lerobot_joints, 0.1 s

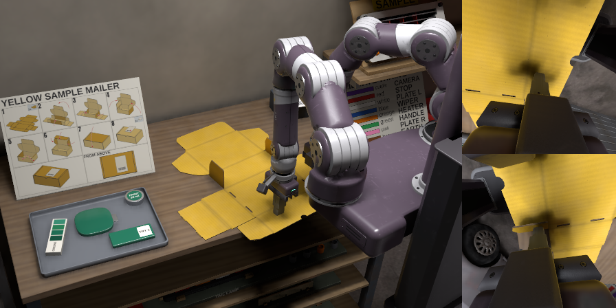R joints -28 33 56 83 -3 9 -63, 342 -43 904, -1 -1 -100, 100 5 -1, 0. L joints -17 56 28 105 -1 -8 -68, 333 103 865, 0 0 -100, -100 -6 0, 0. Torso joints 865. Base. Camera -667 990 2050, 65 -46 -60, -56 -83 3
{"right_j1.pos": -27.7, "right_j2.pos": 32.7, "right_j3.pos": 56.1, "right_j4.pos": 82.9, "right_j5.pos": -2.6, "right_j6.pos": 8.8, "right_j7.pos": -62.7, "right_grip.pos": 0, "left_j1.pos": -17.4, "left_j2.pos": 55.6, "left_j3.pos": 27.9, "left_j4.pos": 105.1, "left_j5.pos": -0.8, "left_j6.pos": -8.4, "left_j7.pos": -68.5, "left_grip.pos": 0, "t1.pos": 865.0, "forward.pos": 0.0, "left.pos": 0.0, "turn_left.pos": 0.0}

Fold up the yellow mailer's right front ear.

{"right_j1.pos": -30.0, "right_j2.pos": 37.9, "right_j3.pos": 55.6, "right_j4.pos": 78.7, "right_j5.pos": 0.0, "right_j6.pos": 8.1, "right_j7.pos": -63.1, "right_grip.pos": 0, "left_j1.pos": -17.1, "left_j2.pos": 55.5, "left_j3.pos": 28.0, "left_j4.pos": 105.2, "left_j5.pos": -1.0, "left_j6.pos": -8.4, "left_j7.pos": -68.6, "left_grip.pos": 0, "t1.pos": 864.7, "forward.pos": 0.0, "left.pos": 0.1, "turn_left.pos": 0.0}
